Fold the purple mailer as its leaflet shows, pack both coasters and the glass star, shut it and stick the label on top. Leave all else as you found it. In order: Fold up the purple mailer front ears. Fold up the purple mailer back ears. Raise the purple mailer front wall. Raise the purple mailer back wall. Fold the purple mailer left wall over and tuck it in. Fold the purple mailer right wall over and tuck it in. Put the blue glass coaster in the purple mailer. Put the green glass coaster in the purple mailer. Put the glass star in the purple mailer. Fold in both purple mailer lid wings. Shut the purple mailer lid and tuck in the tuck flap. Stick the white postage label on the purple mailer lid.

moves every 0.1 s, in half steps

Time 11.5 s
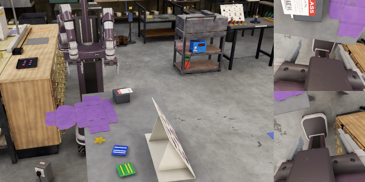C526 R375712761500600500402500480094e362592786 L448707741500600501402500479094e442599789

R499498501 L500498503
R500494503 L500494503
R500484503e501486499 L499484501e500486500
R500470503e502470496 L499470501e500470497
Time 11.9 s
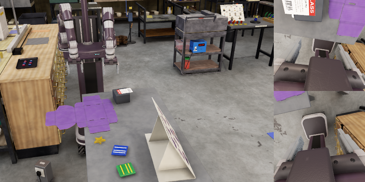C526 R375710761500600500402500480094e361590786 L448704741500600501402500479094e442598789

R499458501e500460497 L499456501e500458497
R499448501e497454506 L500448503e500454503
R500448503e497454506 L500448503e498456504
R500456503e500458500 L500454503e500460500
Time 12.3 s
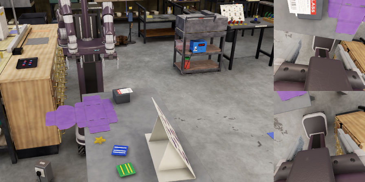C526 R375699761500600500402500480094e361580787 L448694741500600501402500479094e442588790

R499458501e500460500 L499456501e500460500
R500460500e501462499 L499462501e500462497
R501460501e501460499 L499460501e500462497
R500458503e501460499 L500458503e500460500
